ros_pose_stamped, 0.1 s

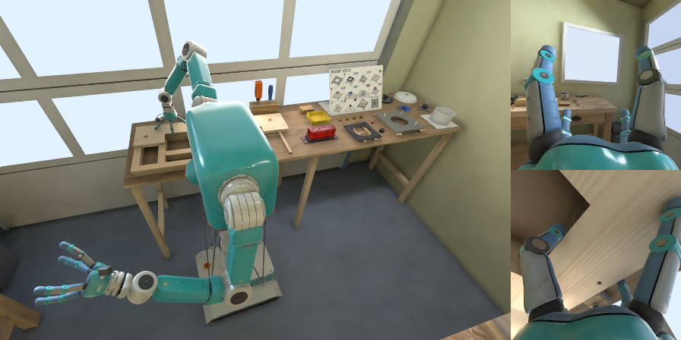R 201 -631 52, 1 -1 -100, -8 -100 1, 104, tips 0 -60 123, 96 0 108, 0 57 124, -98 0 107. L 515 279 295, 83 -24 51, -55 -52 65, 126, tips 0 73 123, 73 0 123, 0 -73 123, -73 0 123. Base. Camera 136 662 910, -24 -67 -70, -95 31 3
right_pose: {position: {x: 0.2010, y: -0.6315, z: 0.0517}, orientation: {x: 0.999, y: -0.039, z: 0.004, w: 0.004}}
right_gripper: {position: 0.1043}
right_thumb: {thumb_x: 0.0000, thumb_y: -0.0604, thumb_z: 0.1233}
right_index: {index_x: 0.0963, index_y: 0.0000, index_z: 0.1084}
right_middle: {middle_x: 0.0000, middle_y: 0.0573, middle_z: 0.1237}
right_ring: {ring_x: -0.0980, ring_y: 0.0000, ring_z: 0.1068}
left_pose: {position: {x: 0.5145, y: 0.2791, z: 0.2955}, orientation: {x: 0.473, y: 0.140, z: 0.734, w: 0.467}}
left_gripper: {position: 0.1261}
left_thumb: {thumb_x: 0.0000, thumb_y: 0.0727, thumb_z: 0.1231}
left_index: {index_x: 0.0728, index_y: 0.0000, index_z: 0.1231}
left_middle: {middle_x: 0.0000, middle_y: -0.0728, middle_z: 0.1231}
left_ring: {ring_x: -0.0728, ring_y: 0.0000, ring_z: 0.1231}
base: {forward: 0.0000, left: 0.0000, turn_left: 0.000}

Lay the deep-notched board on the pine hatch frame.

right_pose: {position: {x: 0.2007, y: -0.6312, z: 0.0505}, orientation: {x: 0.999, y: -0.040, z: 0.003, w: 0.003}}
right_gripper: {position: 0.1199}
right_thumb: {thumb_x: 0.0000, thumb_y: -0.0674, thumb_z: 0.1233}
right_index: {index_x: 0.0953, index_y: 0.0000, index_z: 0.1084}
right_middle: {middle_x: 0.0000, middle_y: 0.0683, middle_z: 0.1237}
right_ring: {ring_x: -0.0967, ring_y: 0.0000, ring_z: 0.1085}
left_pose: {position: {x: 0.5148, y: 0.2787, z: 0.2958}, orientation: {x: 0.473, y: 0.140, z: 0.734, w: 0.467}}
base: {forward: 0.0000, left: 0.0000, turn_left: 0.001}
